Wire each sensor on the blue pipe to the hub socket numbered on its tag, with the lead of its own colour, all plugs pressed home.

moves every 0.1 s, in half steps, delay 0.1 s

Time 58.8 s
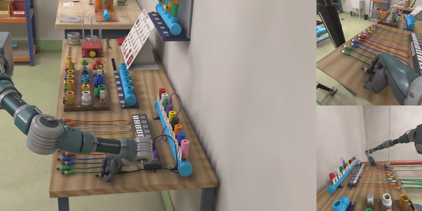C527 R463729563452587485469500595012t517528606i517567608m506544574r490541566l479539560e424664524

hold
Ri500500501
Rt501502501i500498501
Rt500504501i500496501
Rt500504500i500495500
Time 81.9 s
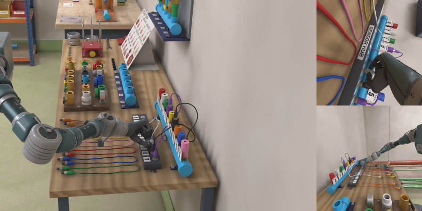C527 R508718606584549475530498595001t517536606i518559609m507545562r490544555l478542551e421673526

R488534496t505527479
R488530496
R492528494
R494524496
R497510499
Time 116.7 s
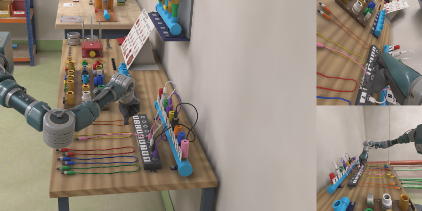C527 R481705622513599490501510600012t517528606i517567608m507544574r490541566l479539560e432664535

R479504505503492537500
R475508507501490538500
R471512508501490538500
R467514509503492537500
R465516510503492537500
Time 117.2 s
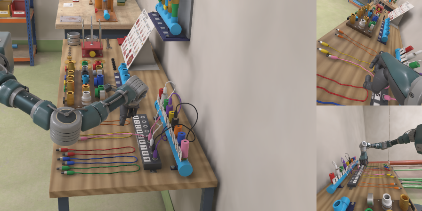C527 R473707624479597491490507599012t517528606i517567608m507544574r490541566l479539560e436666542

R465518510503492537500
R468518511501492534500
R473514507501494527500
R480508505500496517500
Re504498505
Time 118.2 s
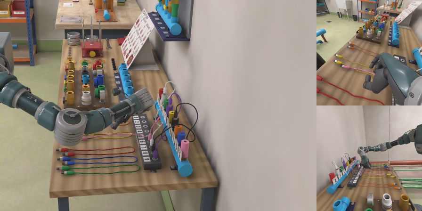C527 R464711626451586490482501598012t517528606i517567608m507544574r490541566l479539560e438671550

R453516504500492500500
R450516503502492499500
R451516505502492499500
R450516503500492500500
R451514505500492500500
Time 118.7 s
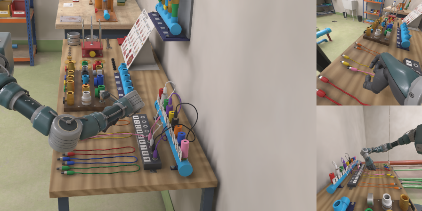C527 R452715626452587487474500597012t517528606i517567608m507544574r490541566l479539560e434675546

R453516504500492500500
R452516502500492500500
R452518502500492500500e489506487
R458526500500494500500
R465532497
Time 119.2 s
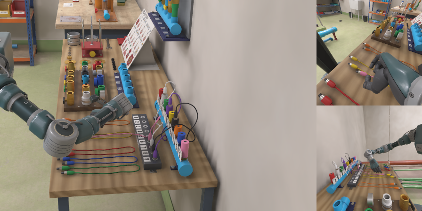C527 R440720626453587484467500595012t517528606i517567608m507544574r490541566l479539560e431678543

R473536495
R479534495
R490520491
R499506485
R505500483
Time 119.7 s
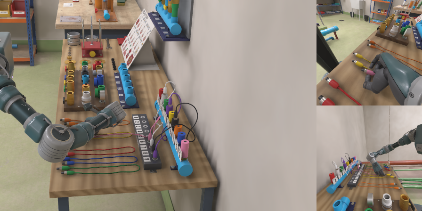C527 R435727624453587483467500594012t517528606i517567608m507544574r490541566l479539560e428681540

R505500483
R502500489i500499500
R499502498
R496508506500498500500
R495514510
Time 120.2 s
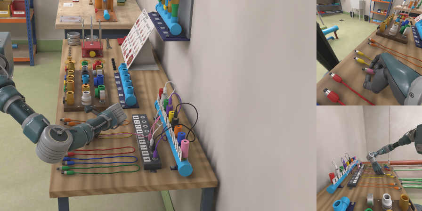C527 R436728621453587484467500594012t517528606i517566608m507544574r490541566l479539560e427681538

R494510508
hold
Ri500501500
Rm499500501
hold
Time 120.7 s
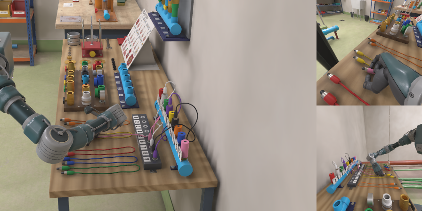C527 R435729622453587483466500594011t517528606i518565607m507544574r490541566l479539560e427682539

Ri500502501
hold
Rt500504500i500497501
Rt500505500i500496500
Ri500495500
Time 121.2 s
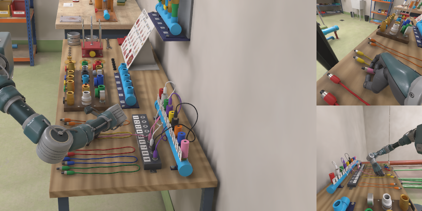C527 R435729622453587483466500594009t517530607i518565608m506544574r490541566l479539560e427682539

Ri500500499
Ri500501500
Rt500501500
Rt500502500
Rt500503500
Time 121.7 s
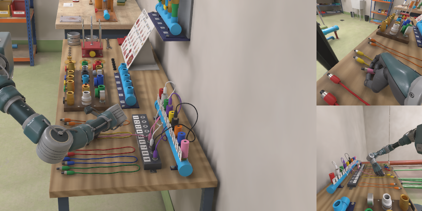C527 R435729622453587483466500594005t517533607i518564608m506544574r490541566l479539560e427682539

Rt500503500
hold
hold
Rt501503497i501494497m500500499r500500499l500500499
Rt502512492i503485493m501500497r500500497l500500497
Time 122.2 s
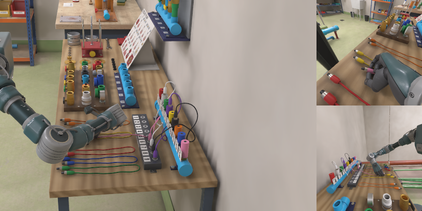C527 R435729622453587483466500594002t517536607i518564608m506544574r490541566l479539560e427682539

Rt503519486i504479487
Rt503520486i504480487m500500497r500500497l501500497
Ri503480488m500500497r500500497l501500498
Rm500500497l501500498
Rm500500497r500500497l500500498
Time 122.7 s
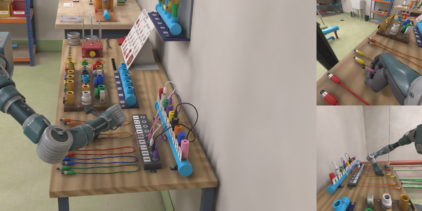C527 R435730622453587483466500594000t519538605i518561606m506544570r490541562l479540556e427682539

Rt502520487m500500497l500500498
Rt502519487
Rt501511493i503487493m500500501r500500501l500500501
Rt499498500i500498499m500500506r500499503l501499502
Rt499490503i499505501m500500506r499500506l500499505
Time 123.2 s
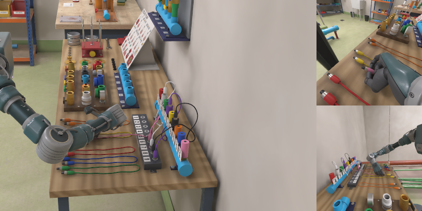C527 R435729622453587483466500594000t518537605i520561607m506544567r491540560l479540554e427682539

Rt499490501i498506501m500500506
Rt500491501i498506501m500500503
Rt500497500i498504501l500500501
R499500503t500501500i498503501r500500501
R499498503
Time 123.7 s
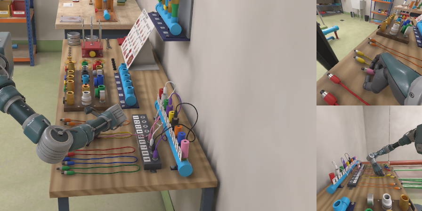C527 R435729622453587483466500594013t517526607i517567608m506543574r490540566l479539559e427682539

R499490503
R499486498
R500490489i500499500
R502496482i500498499
R506498481
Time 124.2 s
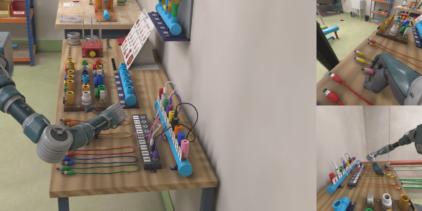C527 R436727620453587483466500594012t517528607i517568608m506543574r490540566l479539559e427681538

R505500483
R501502491i500499500
R499504498
R496508508
R495512510
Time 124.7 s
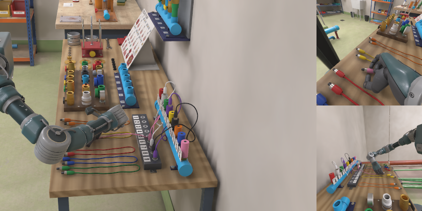C527 R437728618453587483466500594011t517528607i517567608m506543574r490540566l479539559e426680536

R496508508
R497502503
hold
hold
hold
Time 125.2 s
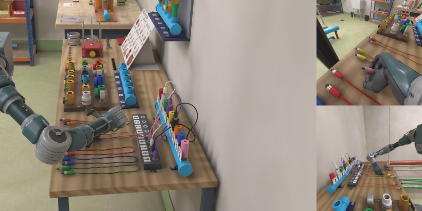C527 R437729619453587483466500594011t517528607i517566608m506543574r490540566l479539559e426681537

hold
R498502501
Rm499500500
hold
hold
hold
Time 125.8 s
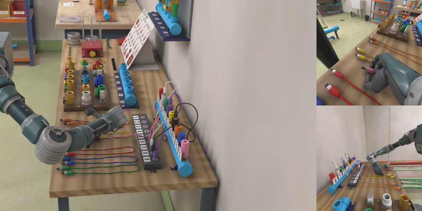C527 R437730619453587483466500594011t517528607i517566608m506543574r490540566l479539559e426681537

R498500507
R498500513
Rm501500501
hold
hold
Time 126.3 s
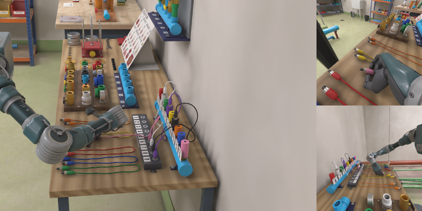C527 R437730620453587483466500594011t517528607i517566608m506543574r490540566l479539559e427682539

hold
hold
Rt500505500i500495500
hold
Ri501495500
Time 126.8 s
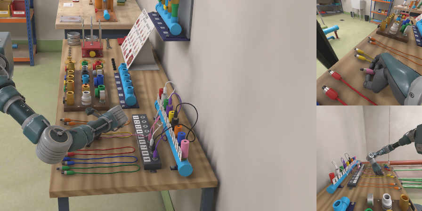C527 R437730620453587483466500594008t517530607i518564608m507543575r490540566l479539559e427682539

Ri501495500
Ri501495500
Rt500497499i500499499
Rt501508496i501490495m500500498r500500498l500501499
Rt502518490i503483489m500500497r500500497l501501498
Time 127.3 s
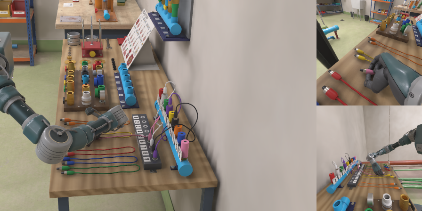C527 R437730620453587483466500594005t517531606i518559608m507543575r490540566l479539559e427682539

Rt503524486i505479485m500500497l501501497
Rm500500497r500500497
Ri504479486m500500497r500500497l501500498
Rm500500497r500500497l500500498
Rm500500497r500500497l500500498
